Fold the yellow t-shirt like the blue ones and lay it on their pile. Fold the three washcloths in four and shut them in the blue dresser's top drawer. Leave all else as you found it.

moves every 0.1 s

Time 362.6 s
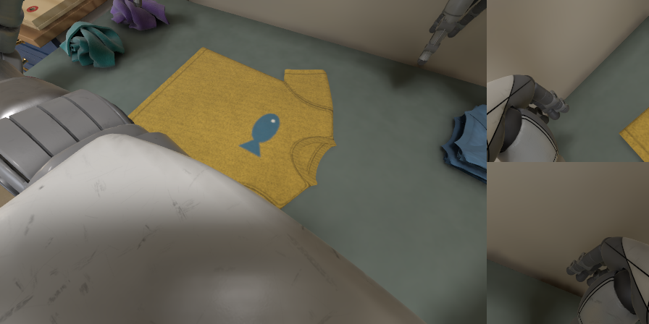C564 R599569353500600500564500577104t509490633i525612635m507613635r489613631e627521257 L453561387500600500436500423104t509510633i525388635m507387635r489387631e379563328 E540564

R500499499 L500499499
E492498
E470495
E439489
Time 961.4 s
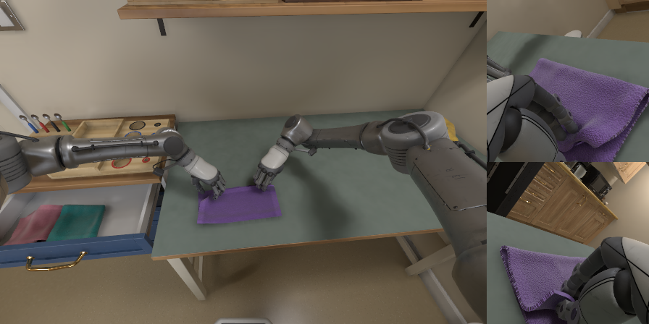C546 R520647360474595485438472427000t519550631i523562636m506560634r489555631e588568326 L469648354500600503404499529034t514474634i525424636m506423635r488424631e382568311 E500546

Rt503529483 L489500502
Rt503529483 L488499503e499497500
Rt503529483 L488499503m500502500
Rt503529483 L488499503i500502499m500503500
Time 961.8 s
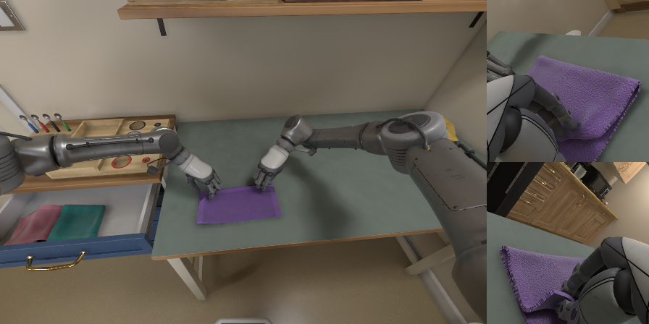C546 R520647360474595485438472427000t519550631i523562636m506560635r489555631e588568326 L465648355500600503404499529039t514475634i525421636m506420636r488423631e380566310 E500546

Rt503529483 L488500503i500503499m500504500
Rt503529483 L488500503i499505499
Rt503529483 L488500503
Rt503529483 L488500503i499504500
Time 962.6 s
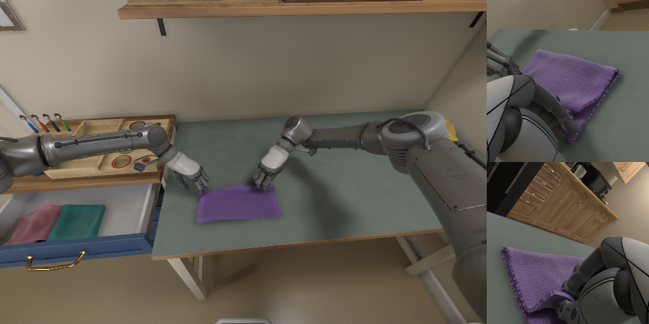C546 R520647360474596485438472427000t519550631i523562636m506560634r489555631e588568326 L454648358500600503404499529036t514476634i525424636m506423636r488423631e377566306 E500546

Rt503529483 L493481502t500502500i500498500m500498500r500498500
Rt503529483 L493480501
Rt503529483 L495484501
Rt503529483 L498491500
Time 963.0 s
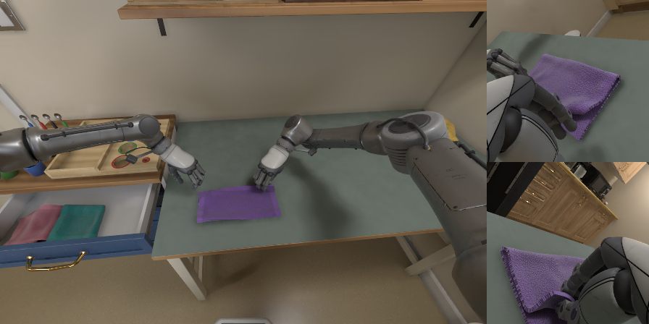C546 R520647360474596485438472427000t519550631i523562636m506560634r489555631e588568326 L451641359500600503404499529039t514477634i525422636m506422636r488421631e375562305 E500546

Rt503529483
Rt503529483
Rt503529483 L500500499
Rt503529483 L504500493500499499500t500498500i500501500m500501500r500503500e500499500
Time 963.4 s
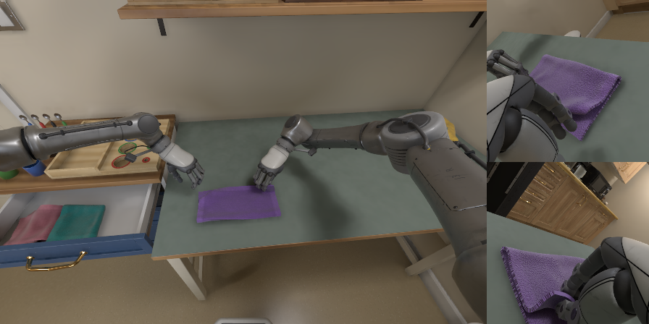C546 R520647360474596485438472427000t519550631i523562636m506560634r489555631e588568326 L451640359500600503404499529039t514477634i525422636m506422636r488421631e375562305 E500546

Rt503529483 L510500484499496496500t501491498i499505499m500503499e496500496
Rt503529483 L513499478498494493500t500498500i500502500m500502500r500501500
Rt503529483 L514500477498494492500t500495499i500503499m500502499r500501500
Rt503529483 L512501480498494492500t501489498i500506499m500504499
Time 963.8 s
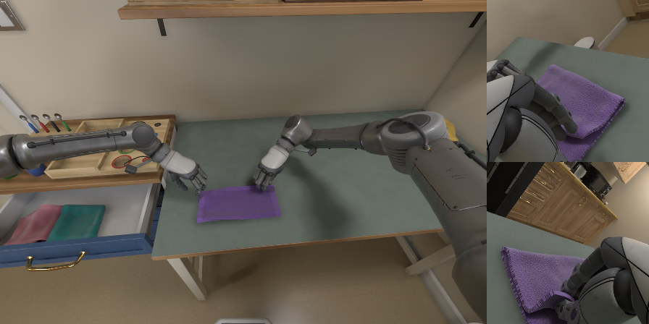C546 R520647360474596485438472427000t519550631i523562636m506560634r489555631e588568326 L457641351509600501403509521030t515472633i525426635m506424635r488423631e371562301 E500546

Rt503529483 L511503483498494492500t500502500i500499500m500501500
Rt503529483 L509503486498494492500t499505501m500499501
Rt503529483 L508503487498494492500i500496501
Rt503529483 L506504489498495492500
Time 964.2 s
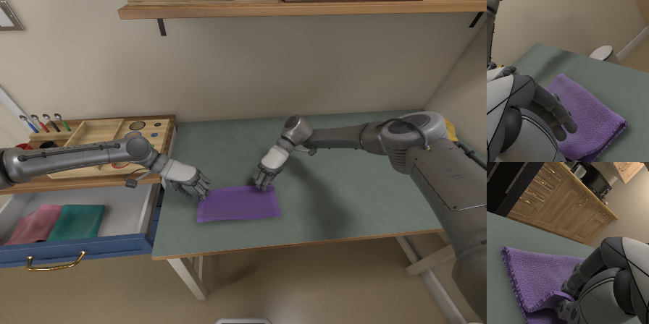C546 R520647360474596485438472427000t519550631i523562636m506560634r489555631e588568326 L461642345521598499403521512033t515474634i525424635m506424635r488424631e367566297 E500546

Rt503529483 L504505492498495492500
Rt503529483 L502507495498495494500
Rt503529483 L501510498499496496500
Rt503529483 L504511499i500501500
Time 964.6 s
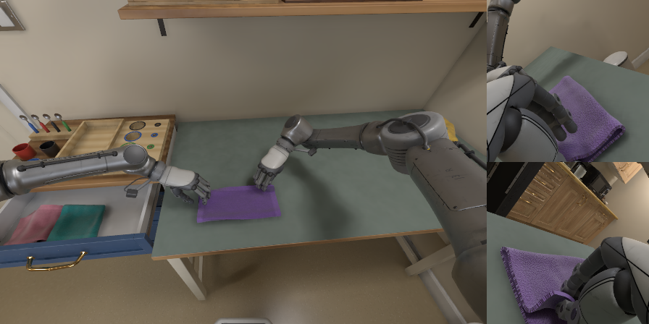C546 R520647360474596485438472427000t519550631i523562636m506560634r489555631e588568326 L462646344528596498404529505033t515474634i525424635m506424636r488424631e366570293 E500546

Rt503529483 L508510499500499499500
Rt503529483 L509507498e507506507
Rt503529483 L505503498e504502505
Rt503529483 Le503502503
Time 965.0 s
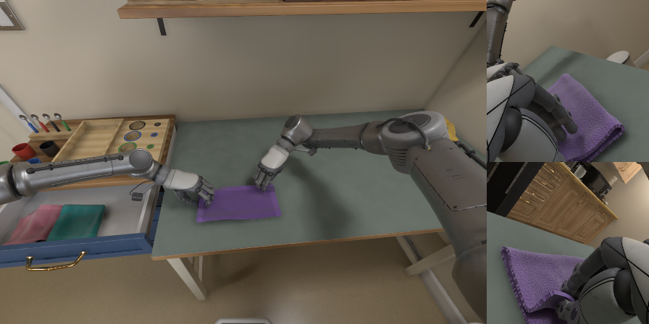C546 R520647360474596485438472427000t519550631i523562636m506560634r489555631e588568326 L464649344529596498404529505033t515474634i525425635m506424636r488424631e367572294 E500546

Rt503529483
Rt503529483
Rt503529483 L501499500t500499500i500502500m500502500r500501500
Rt503529483 L503499502500501500500t500497500r500505500
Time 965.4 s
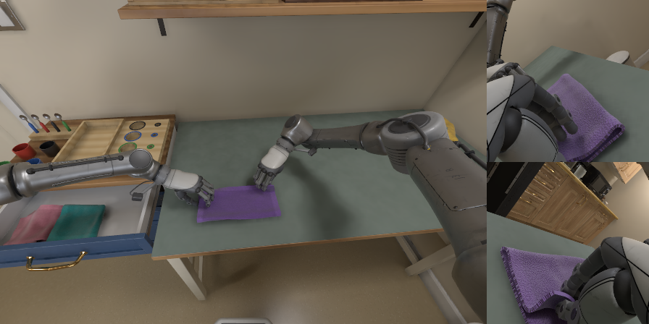C546 R520647360474596485438472427000t519550631i523562636m506560634r489555631e588568326 L464649344529596498404529505032t515474634i525426635m506425636r488425631e367573294 E500546

Rt503529483 L505498503500501499500t501487498i500507499m500504499r500506500
Rt503529483 L505498503t500498500i500502500m500503500r500501500
Rt503529483 L504499501t500498500i500504500m500505500r500502500
Rt503529483 L503500500i500500501m500502500r500503500
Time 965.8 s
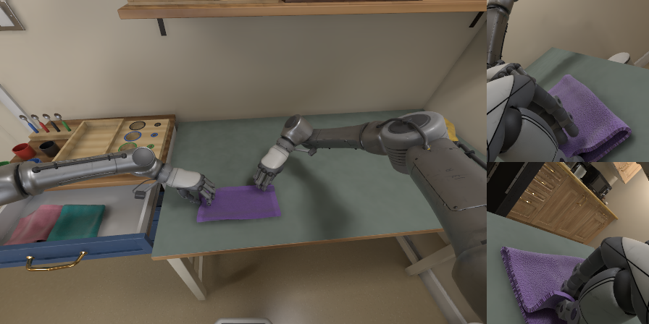C546 R520647360474596485438472427000t519550631i523562636m506560634r489555631e588568326 L466649345530595498405530506022t515469634i525430635m506430635r489429631e369574295 E500546

Rt503529483 L503500499t501486497i499508498m500503499r500506500
Rt503529483 Lt503471490i498516495m500507497r500505500
Rt503529483 L503500499t504464484i498521492m500511496r500504500
Rt503529483 Lt502474487r500504500
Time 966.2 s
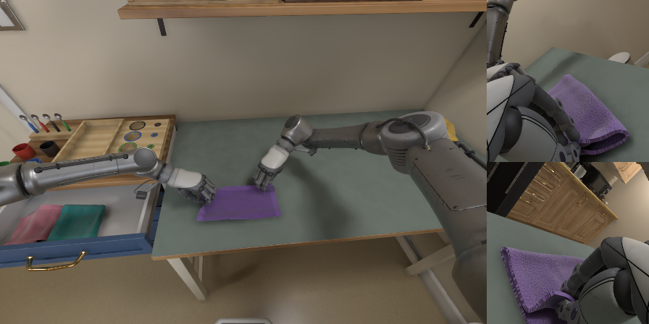C546 R520647360474596485438472427000t519550631i523562636m506560634r489555631e588568326 L467649345530595498405530506000t518453630i524438634m506436633r489435631e369574296 E500546

Rt503529483 L502500500t502475487i498517493m500508497r500503500
Rt503529483 L501500500t502476487m499508497r500503500
Rt503529483 Lt502475487i497519492m499509497r500503500
Rt503529483 L500500500t502475487
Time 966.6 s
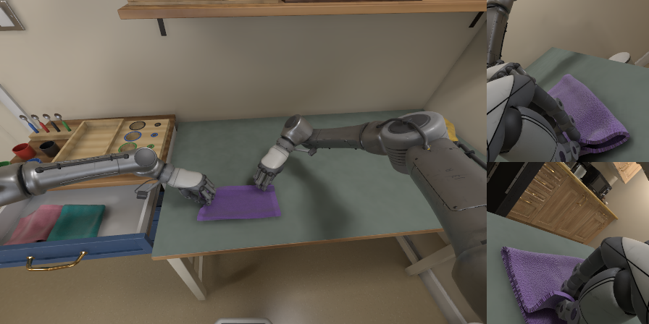C546 R520647360474596485438472427000t519550631i523562636m506560634r489555631e588568326 L467649345530595498405530506000t518452630i525437634m506437634r489439631e369574296 E500546

Rt503529483 Lt502474487i497520492m500509497r500502500
Rt503529483 Lt503474487r500502500
Rt503529483 Lt503474486i497521491m500509496r500502500
Rt503529483 L500501499t503473485i497522491m500510496r500503500
Rt503529483 Lt503473485
Rt503529483 Lt503473485
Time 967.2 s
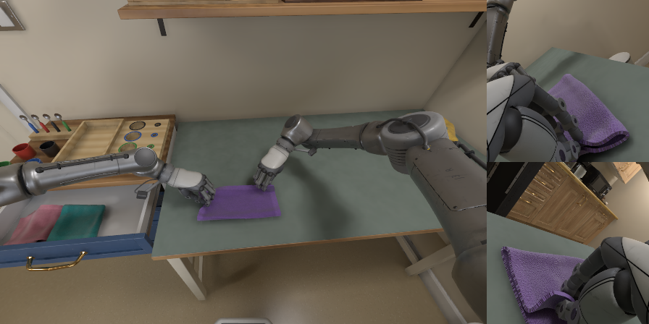C546 R520647360474596485438472427000t519550631i523562636m506560634r489555631e588568326 L467649346530595498405530506000t518452631i529439635m506438634r489441632e369574296 E500546

Rt503529483 Lt503472485m499511495r500502499
Rt503529483 Lt503472485
Rt503529483 L501500499501500501500t503472485r500502500
Rt503529483 L501498497504500501500t503474486i492518492m500511496r500502500
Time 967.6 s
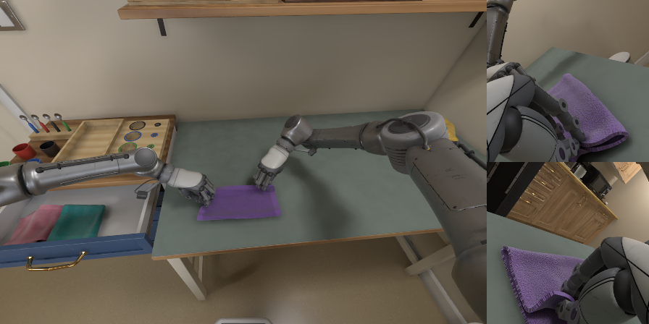C546 R520647360474596485438472427000t519550631i523562636m506560634r489555631e588568326 L467649346530595498405530506000t519449630i529441634m506438634r489443631e369574296 E500546

Rt503529483 L500496496507499502500t503474486
Rt503529483 L500495495509499502500t503475486i493520491
Rt503529483 L501493495510500502500t502479488i497523490m500505498r500502500e495488498
Rt503529483 L502494494509500502500t502479488e496488499
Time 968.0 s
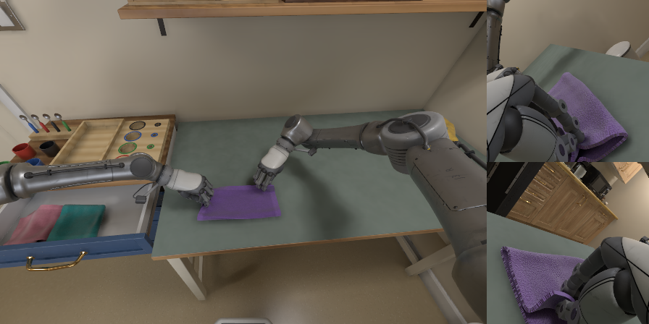C546 R520647360474596485438472427000t519550631i523562636m506560634r489555631e588568326 L467647345527596510404526509000t520443628i529441635m506448631r489444631e367570295 E500546

Rt503529483 L501494495509499502500t502479488m500503499r500502500e496487499
Rt503529483 L501494495509499502500t502479488i495524489m500503499
Rt503529483 L501494494509500502500t502479487i496525488
Rt503529483 L502496495506500501500t502479487
